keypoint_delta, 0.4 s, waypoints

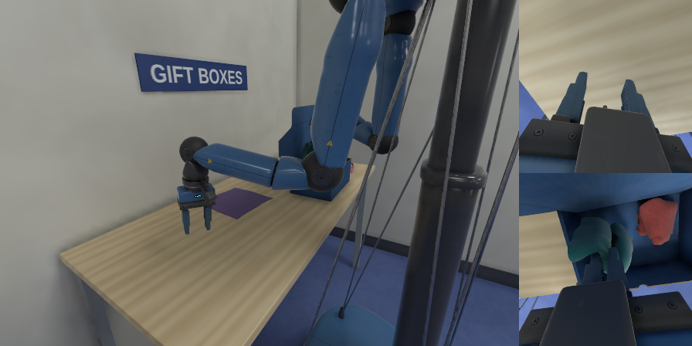R 252 231 1130, -21 97 14, 56 0 83, 10. L -193 354 613, -10 99 4, 90 7 43, 48. Base. Camera 471, -1 31 95, 100 4 0

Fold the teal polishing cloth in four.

R466499444499498507494498499 L500500500
